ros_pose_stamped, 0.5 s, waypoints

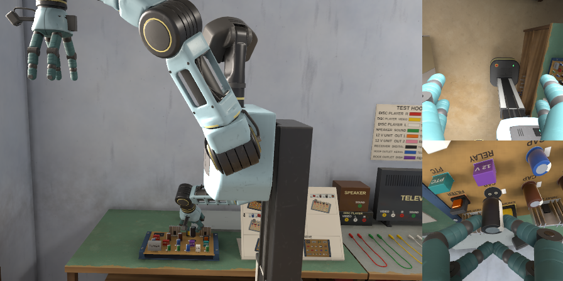R 150 -437 98, -17 -57 -80, 96 -28 0, 19, tips 19 -18 130, 19 17 131, -19 6 127, -19 -5 127. L 460 182 708, 0 0 -100, 0 -100 0, 112, tips 19 66 131, 19 -66 131, -19 -66 131, -19 66 131. Base. Camera 156 962 702, -5 -98 -17, -100 4 3
right_pose: {position: {x: 0.1496, y: -0.4369, z: 0.0977}, orientation: {x: 0.760, y: 0.568, z: -0.251, w: 0.190}}
right_gripper: {position: 0.0189}
right_thumb: {thumb_x: 0.0189, thumb_y: -0.0177, thumb_z: 0.1301}
right_index: {index_x: 0.0186, index_y: 0.0174, index_z: 0.1309}
right_middle: {middle_x: -0.0186, middle_y: 0.0056, middle_z: 0.1268}
right_ring: {ring_x: -0.0186, ring_y: -0.0053, ring_z: 0.1268}
left_pose: {position: {x: 0.4605, y: 0.1818, z: 0.7077}, orientation: {x: -1.000, y: 0.000, z: 0.001, w: 0.000}}
left_gripper: {position: 0.1117}
left_thumb: {thumb_x: 0.0186, thumb_y: 0.0661, thumb_z: 0.1310}
left_index: {index_x: 0.0186, index_y: -0.0661, index_z: 0.1310}
left_middle: {middle_x: -0.0186, middle_y: -0.0661, middle_z: 0.1310}
left_ring: {ring_x: -0.0186, ring_y: 0.0661, ring_z: 0.1310}
base: {forward: 0.0000, left: 0.0000, turn_left: 0.000}

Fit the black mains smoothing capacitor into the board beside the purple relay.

right_pose: {position: {x: 0.1484, y: -0.4440, z: 0.0822}, orientation: {x: 0.764, y: 0.563, z: -0.252, w: 0.188}}
right_gripper: {position: 0.0038}
right_thumb: {thumb_x: 0.0188, thumb_y: -0.0016, thumb_z: 0.1240}
right_index: {index_x: 0.0186, index_y: -0.0097, index_z: 0.1178}
right_middle: {middle_x: -0.0186, middle_y: -0.0064, middle_z: 0.1198}
right_ring: {ring_x: -0.0186, ring_y: 0.0077, ring_z: 0.1196}
left_pose: {position: {x: 0.4604, y: 0.1814, z: 0.7077}, orientation: {x: -1.000, y: -0.001, z: 0.001, w: 0.000}}
base: {forward: 0.0001, left: -0.0001, turn_left: 0.000}
